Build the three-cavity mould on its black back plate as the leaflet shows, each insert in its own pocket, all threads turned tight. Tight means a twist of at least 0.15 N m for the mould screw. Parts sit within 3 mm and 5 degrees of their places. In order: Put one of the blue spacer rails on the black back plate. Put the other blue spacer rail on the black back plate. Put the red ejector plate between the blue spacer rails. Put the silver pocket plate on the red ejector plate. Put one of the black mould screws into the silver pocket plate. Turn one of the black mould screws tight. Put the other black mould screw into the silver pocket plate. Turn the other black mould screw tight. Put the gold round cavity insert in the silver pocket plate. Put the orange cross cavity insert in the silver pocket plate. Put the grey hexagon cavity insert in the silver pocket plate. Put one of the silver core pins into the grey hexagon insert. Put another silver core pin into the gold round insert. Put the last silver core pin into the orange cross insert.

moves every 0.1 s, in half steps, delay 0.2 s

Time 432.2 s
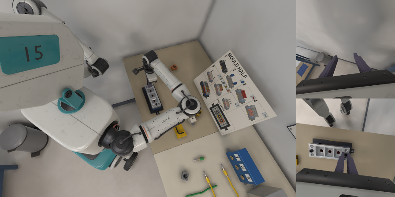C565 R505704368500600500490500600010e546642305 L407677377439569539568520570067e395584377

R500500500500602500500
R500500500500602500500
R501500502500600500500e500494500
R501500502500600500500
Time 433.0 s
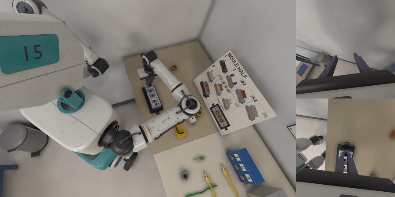C565 R505704367500600500599500512010e546642305 L407677377439569539568520570067e396584377

R501500502500602500500e501492497
R501500502502602499500
R501500502502602499500
R501500502500600500500
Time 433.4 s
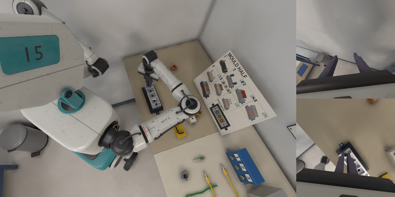C565 R505704367500600500573500431010e546641305 L406677377439569539568520570067e395584376

R503500501500600500500
R503500501500602500500
R503500501500602500500
R503500501500598500500
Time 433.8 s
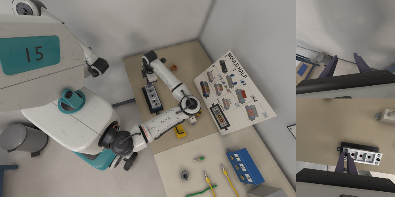C565 R505704368500600500514500401010e546641305 L406677377439569539568520570067e395584376

R503500501500582500500
R503500501500560500510
R503500501500538500508
R503500501500522500500
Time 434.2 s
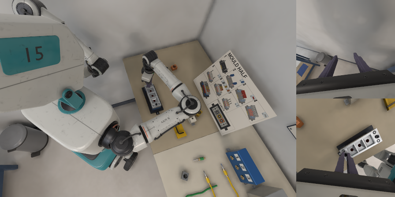C565 R505704368500600500454500411010e546641305 L407677377439569539568520570067e395584376

hold
R500500500500502500500
R499500498
hold
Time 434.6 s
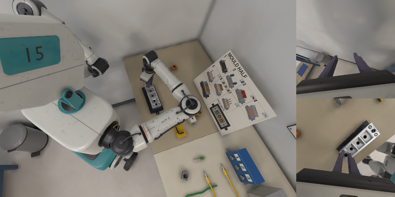C565 R505704368500600500445500416018e546641305 L407677377439569539568520570067e395584376

hold
hold
R500500500500454500500
R500500500500408500500e497494504
R500500500500392500500
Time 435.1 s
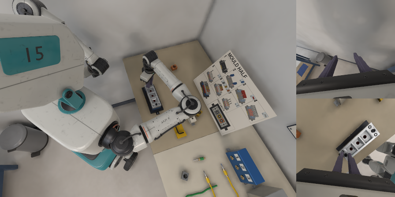C565 R505704368500600500457500409018e546641305 L407677377439569539568520570067e395584376

R500500500502390499500
R500500500502390499500
R500500500500392500500
R500500500500392500500
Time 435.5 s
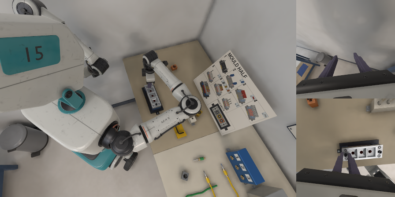C565 R505704368500600500528501404018e546641305 L407677377439569539568520570067e395584376

R500500500500390500500
R500500500500390500500
R500500500500392500500
R500500500502392499500e500498500
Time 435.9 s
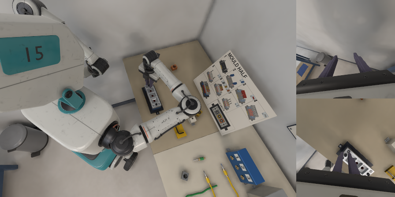C565 R505704368500600500590500457018e546642305 L407677377439569539568520570067e395584376

R500500500502390499500
R500500500500390500500
R501500502500392500500
R501500502500392500500
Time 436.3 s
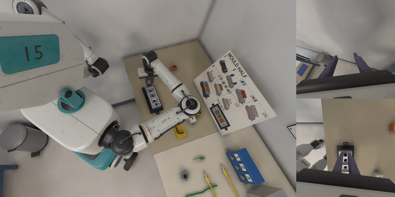C565 R505704367500600500588500547018e546642305 L407677377439569539568520570067e395584377

R500500500500392500500
R500500500500392500500
R500500500500390500500
R500500500500390500500e498494501
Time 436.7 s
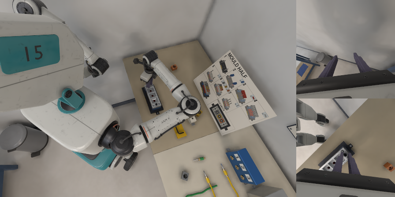C565 R505704368500600500535500594018e546643305 L407677377439569539568520570067e395584377

R500500500500392500500
R500500500500392500500
R500500500500390500500
R500500500500390500500
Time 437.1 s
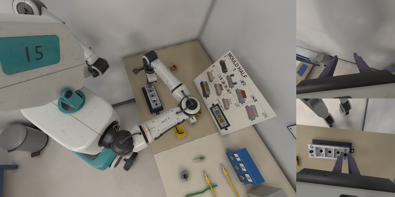C565 R505704368500600500454500589018e546642305 L407677377439569539568520570067e395584377

R500500500500396500500
R500500500502416499500
R500500500502438499482
R500500500499462498500
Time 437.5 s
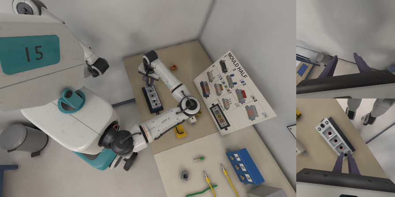C565 R505704368499600500404499529018e546643305 L407677377439569539568520570067e395584377

R500500500499480498500
R500500500500490500500
hold
hold
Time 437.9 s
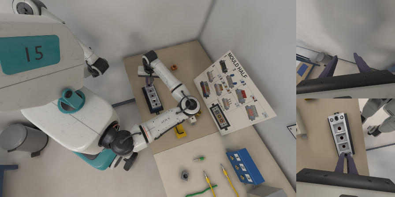C565 R505704368500600500400500503011e546643305 L406677377439569539568520570067e395584377

hold
hold
R502500499500544500500
R502500499500588500500
R502500499500604500500e498492501
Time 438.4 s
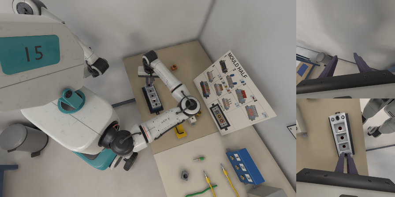C565 R505704368500600500401500516010e546643305 L407677377439569539568520570067e395584377

R502500499500606500500
R502500499500604500500
R502500499500604500500
R500500500500604500500
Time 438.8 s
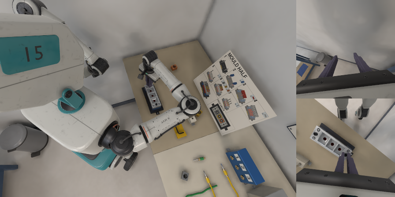C565 R505704368500600500442500582010e546642305 L407677377439569539568520570067e395584377

R500500500500604500500
R501500502500604500500
R501500502500604500500
R501500502501604502500e501492497
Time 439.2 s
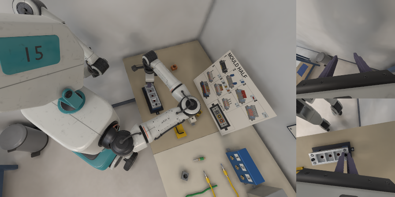C565 R505704368500600500518500598010e546643305 L407677377439569539568520570067e395584377

R501500502501604502500
R501500502500604500500
R501500502500604500500
R502500504500604500500
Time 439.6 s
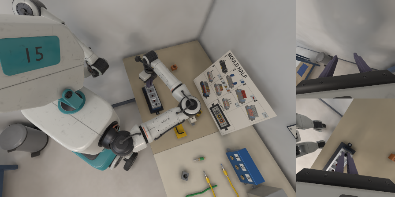C565 R505704367500600500588500547010e546642305 L407677377439569539568520570067e395584376

R502500504500604500500
R502500504502606499500
R502500504502606499500
R504500503502604499500
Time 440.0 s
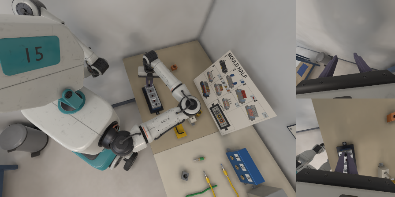C565 R505704367499600500595501470010e546642305 L407677377439569539568520570067e395584376

R504500503500604500500
R504500503500604500500
R504500503499604498500e500490500
R504500503499604498500
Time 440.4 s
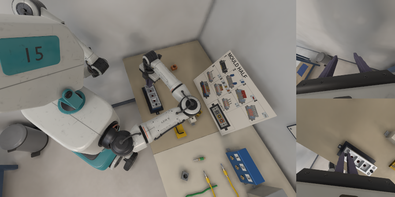C565 R505704367499600500545500411010e546642305 L406677377439569539568520570067e395584376

R504500503499602498500
R504500503501582497500
R504500503501560497510
R504500500500538500508
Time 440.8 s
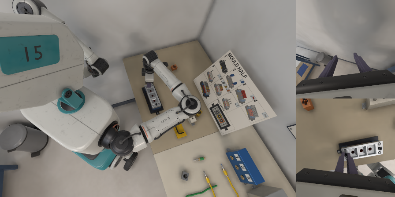C565 R505704368500600500485500401010e546641305 L406677377439569539568520570067e395584377

R504500500500522500500
R503500501500510500500
hold
hold
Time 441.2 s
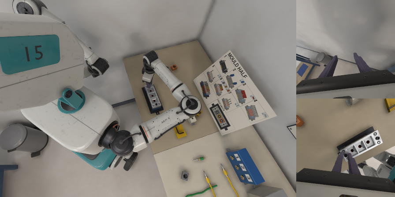C565 R505704368499600500465500406018e547641305 L407677377439569539568520570067e395584377

hold
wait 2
R498500501500456500500
R500500500500412500500
R500500500500396500500
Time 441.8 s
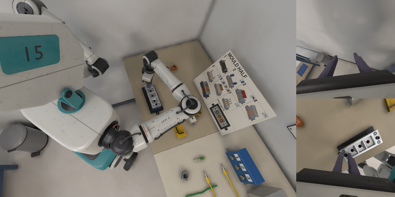C565 R505704368500600500478500403018e546641305 L407677377439569539568520570067e395584377

R500500500502396499500
R500500500502396499500
R500500500500394500500
R500500500500394500500
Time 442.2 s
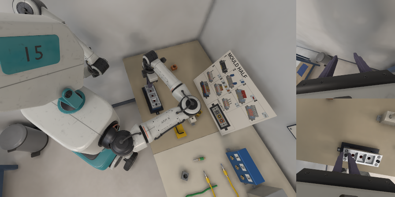C565 R505704368500600500562500422018e546642305 L407677377439569539568520570067e395584377

R499500498500396500500e500496500
R499500498500396500500
R500500500500396500500
R500502500500396500500
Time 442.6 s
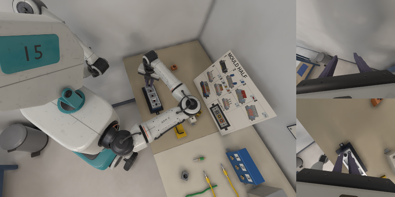C565 R505704368500600500600500490018e546641305 L407677377439569539568520570067e396583377

R500500500502394499500
R500500500502394499500
R501500502500396500500
R500500500498396501500
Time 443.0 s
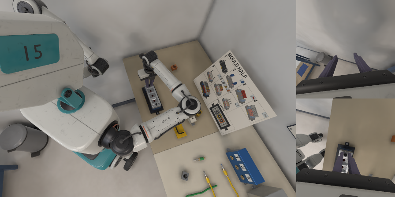C565 R505704368500600501582499557018e546642305 L407677377439569539568520570067e396584377

R498500501500396500500
R500500500500396500500
R500500500500396500500
R500500500500396500500
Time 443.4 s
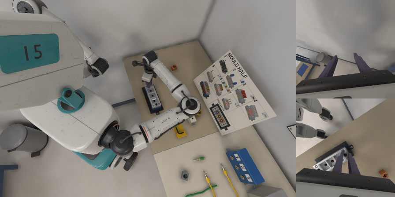C565 R505704368500600500507500600018e546643305 L407677377439569539568520570067e396584377

R500500500500398500500
R500500500500416500500e500494500 Le499500498
R500500500500440500482
R500500500500462500500
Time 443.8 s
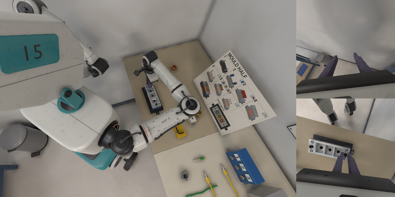C565 R505704368500600500446500584018e546643305 L407677377439569539568520570067e396584377

R500500500500480500500
R500500500500492500500
hold
hold
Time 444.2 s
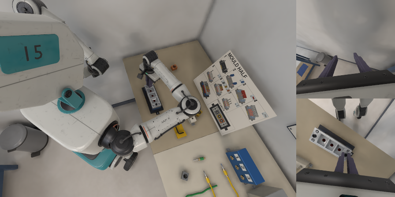C565 R505704368499600500431500572010e546643305 L407677377439569539568520570067e395584377

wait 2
R500500500500544500500
R500500500500588500500
R500500500500602500500
R500500500500604500500
